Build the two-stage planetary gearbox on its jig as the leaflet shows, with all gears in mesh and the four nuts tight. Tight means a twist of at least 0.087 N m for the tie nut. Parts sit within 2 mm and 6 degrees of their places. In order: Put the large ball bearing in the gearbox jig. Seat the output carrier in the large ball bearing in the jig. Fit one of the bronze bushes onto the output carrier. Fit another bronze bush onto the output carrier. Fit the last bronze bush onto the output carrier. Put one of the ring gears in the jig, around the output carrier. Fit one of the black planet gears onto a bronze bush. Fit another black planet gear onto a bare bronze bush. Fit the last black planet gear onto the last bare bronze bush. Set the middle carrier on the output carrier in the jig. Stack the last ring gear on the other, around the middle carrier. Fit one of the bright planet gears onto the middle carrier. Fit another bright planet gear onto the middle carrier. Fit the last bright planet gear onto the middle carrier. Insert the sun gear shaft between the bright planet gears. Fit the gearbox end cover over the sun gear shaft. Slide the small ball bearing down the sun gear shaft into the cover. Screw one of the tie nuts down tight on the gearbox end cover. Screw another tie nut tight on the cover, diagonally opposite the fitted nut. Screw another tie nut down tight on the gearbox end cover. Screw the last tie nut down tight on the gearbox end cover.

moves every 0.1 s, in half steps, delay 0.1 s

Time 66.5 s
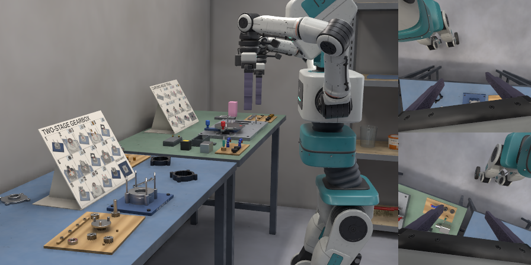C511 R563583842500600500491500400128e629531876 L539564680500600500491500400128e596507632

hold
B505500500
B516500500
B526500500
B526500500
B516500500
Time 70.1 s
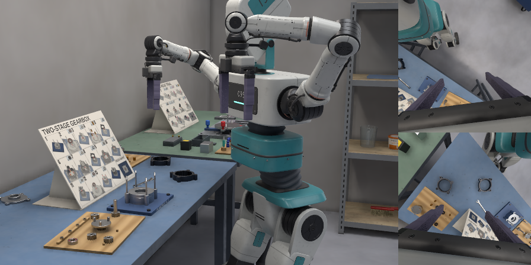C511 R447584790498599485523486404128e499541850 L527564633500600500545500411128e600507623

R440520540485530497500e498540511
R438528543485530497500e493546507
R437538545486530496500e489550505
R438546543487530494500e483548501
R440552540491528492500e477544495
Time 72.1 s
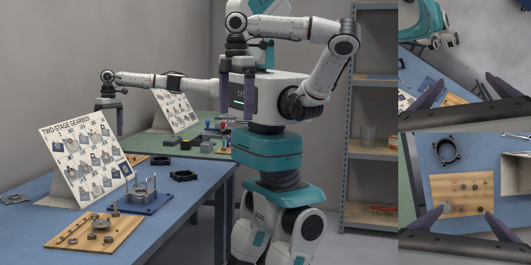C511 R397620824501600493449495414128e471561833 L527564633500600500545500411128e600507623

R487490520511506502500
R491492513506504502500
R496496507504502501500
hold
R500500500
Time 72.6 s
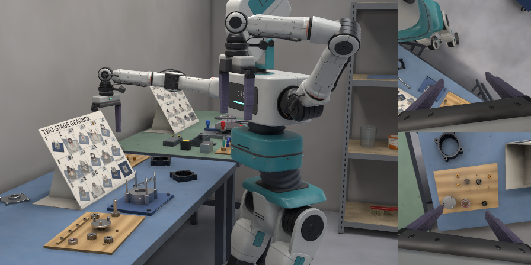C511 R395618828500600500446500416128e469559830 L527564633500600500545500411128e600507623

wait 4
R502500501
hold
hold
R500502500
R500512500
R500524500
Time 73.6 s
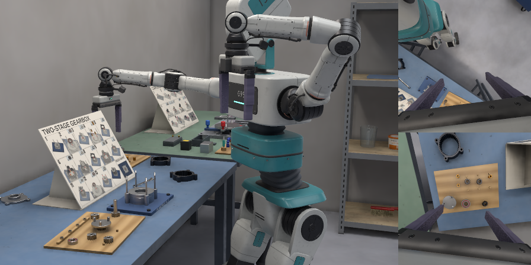C511 R395618829500600500446500416128e469559831 L527564633500600500545500411128e600507623

R500546500499500502500
R500566500499500502460
R500574500500500500460
R500570500500500500460
R498552499
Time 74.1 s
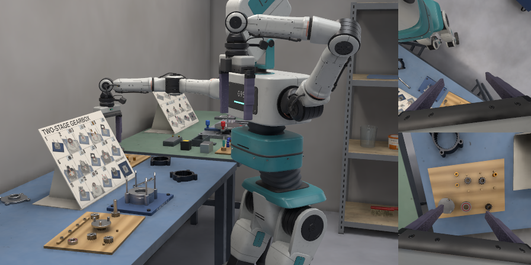C511 R395634828500600500446500416128e470564831 L527564633500600500545500411128e600507623

R499532502500500500460
R496520495497498501460
R493520488496498502461
hold
hold
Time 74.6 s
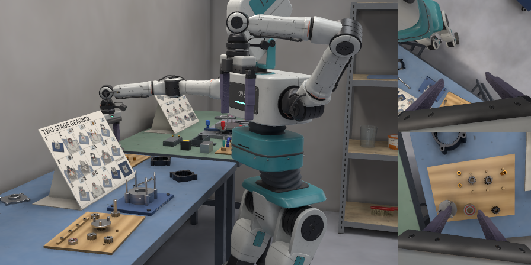C511 R396638831502600504445504417058e469565831 L527564633500600500545500411128e600507623

hold
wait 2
R489510481489498505500
R485502478487498506500
R480484472486498507500
R481474474488498507507
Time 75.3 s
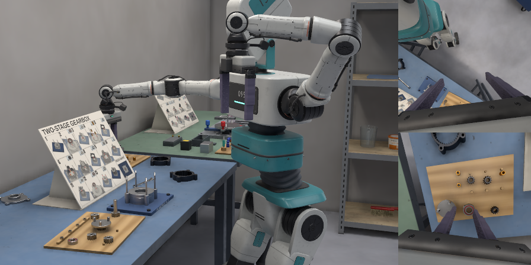C511 R395638830501600501446502416051e469565831 L527564633500600500545500411128e600507623

R488496485
R491528492
R494536494 L497500501
R497524498
R500510500
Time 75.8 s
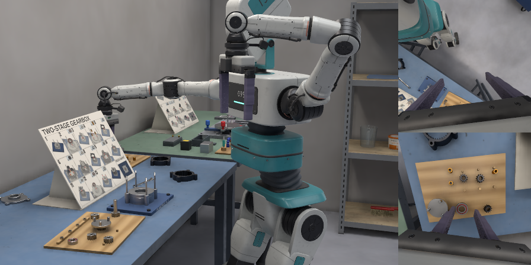C511 R392640825498600497446496416058e468567829 L526564633500600500545500411128e600507623

R499502497 L503500499
hold
hold
R502498504503500499500
R504500508504500498500
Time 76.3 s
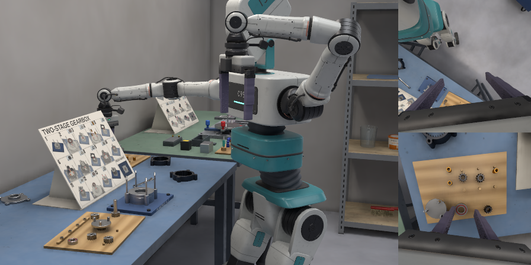C511 R392641825498600497446496416058e468567829 L527564633500600500545500411128e600507623

R505508511504500498500
R504518508
R502520504
R500514500
R500508500
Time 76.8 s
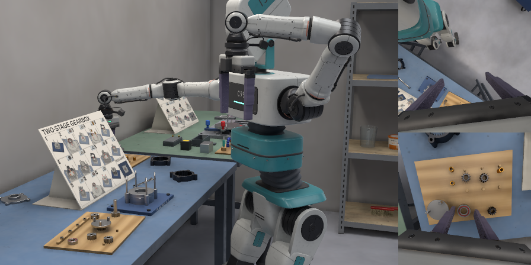C511 R393644827499600499446499416058e468567829 L527564633500600500545500411128e600507623

hold
R500500500
R500500500502502501460
R500500500502502501460
R500500500500500500460
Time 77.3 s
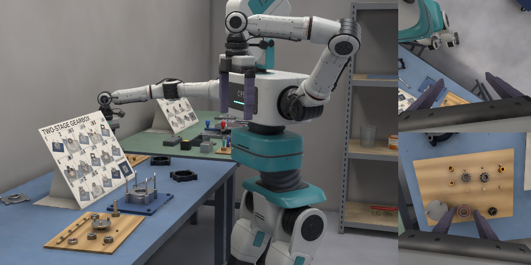C511 R393645827499600500446499416058e468568829 L527564633500600500545500411128e600507623

hold
R499500497500500500460
R498500499500500500490
R500500500500500500490
R500500500500500500490
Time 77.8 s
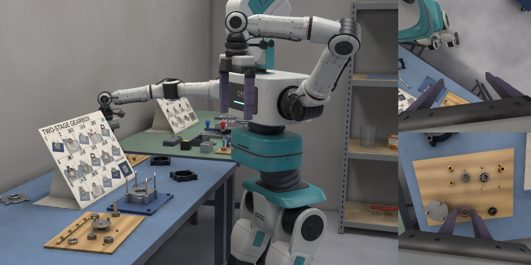C511 R393645827499600500446499416041e468568828 L527564633500600500545500411128e600507623

hold
hold
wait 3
R500490500
R502476501
R505458496
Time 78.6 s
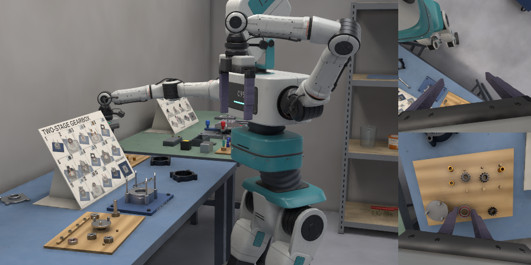C511 R393644827499600500446499416041e468568829 L527564633500600500545500411128e600507623

R510444488
R532446466
R554454440
R566460428
R570464426
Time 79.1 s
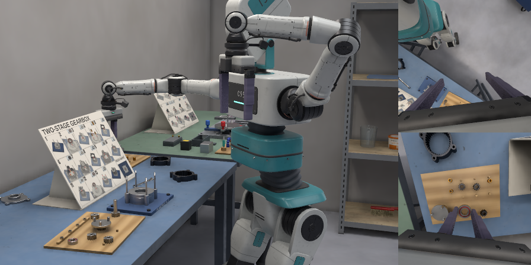C511 R401630817498600500446499416041e476563838 L527564633500600500545500411128e600507623

R568466425
R567464424
R568466422e508490505
R565468419e501490498
R560472415e490492489
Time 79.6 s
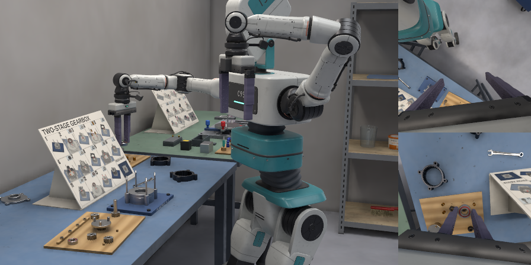C511 R418621798498600500446499416041e480561842 L527564633500600500545500411128e600506623

R555478412e480494480
R547482406e471494471
R543486401e463492461
R535490399
R529494397
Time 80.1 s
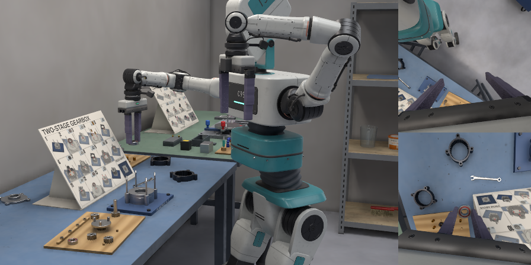C511 R432615771499600500446499416041e471559832 L527564633500600500545500411128e600507623

R523498396
R520500396
R520500396
R520498396e464488419
R520498396
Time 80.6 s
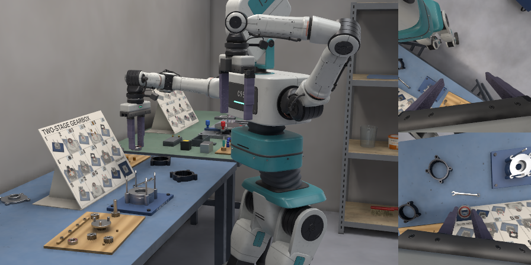C511 R438615745499600500446500416041e460558816 L527564633500600500545500411128e600507623

R520500396 L500500500
R523500396
R520500396
R520500396
R520500396
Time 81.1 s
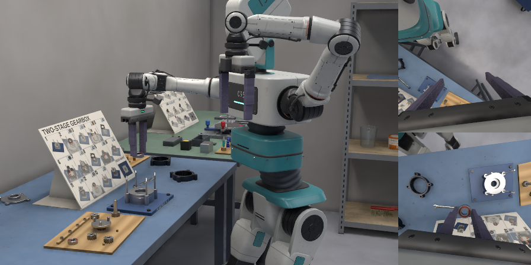C511 R444615713500600500446500416041e453556784 L527564633500600500545500411128e600507623

R520500396
R521504399
R519524405
R515546419
R508568451
